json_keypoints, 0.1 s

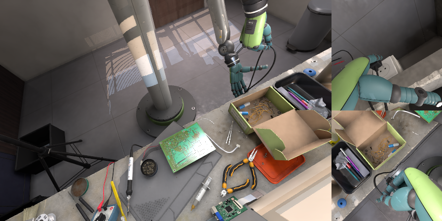R 517 198 758, 34 65 -68, 7 -74 -67, 0, tips 16 43 124, 17 52 126, 7 45 63, -10 43 56, -22 42 51. L 527 211 533, 97 -23 -6, 6 -2 100, 96, tips 86 15 98, 24 -130 110, 4 -151 105, -22 -130 111, -46 -109 96. Camera 651 -344 1150, -48 25 -84, 68 71 -18
{"right": {"points": [476.8, 120.4, 840.0, 516.7, 205.8, 765.1, 518.1, 191.0, 751.7], "thumb": [15.6, 42.6, 124.4], "index": [17.0, 51.5, 125.6], "middle": [6.5, 44.8, 62.7], "ring": [-10.2, 42.7, 55.6], "little": [-22.1, 42.2, 51.0]}, "left": {"points": [410.5, 238.5, 540.7, 530.6, 210.2, 591.0, 523.6, 212.1, 475.2], "thumb": [86.4, 14.9, 97.6], "index": [24.1, -130.3, 110.4], "middle": [4.1, -151.1, 105.2], "ring": [-22.4, -130.0, 111.0], "little": [-45.6, -109.4, 96.4]}}

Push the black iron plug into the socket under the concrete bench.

{"right": {"points": [476.7, 120.4, 840.1, 516.6, 205.8, 765.2, 518.0, 191.0, 751.8], "thumb": [19.3, 73.1, 108.9], "index": [22.6, 20.3, 108.5], "middle": [6.5, 44.8, 62.6], "ring": [-10.7, 42.0, 56.0], "little": [-21.8, 42.2, 51.1]}, "left": {"points": [410.4, 238.5, 540.7, 530.5, 210.1, 591.0, 523.5, 212.1, 475.2], "thumb": [86.4, 14.9, 97.7], "index": [23.1, -129.4, 111.1], "middle": [4.1, -151.6, 104.8], "ring": [-20.9, -129.8, 111.3], "little": [-45.8, -109.9, 96.0]}}
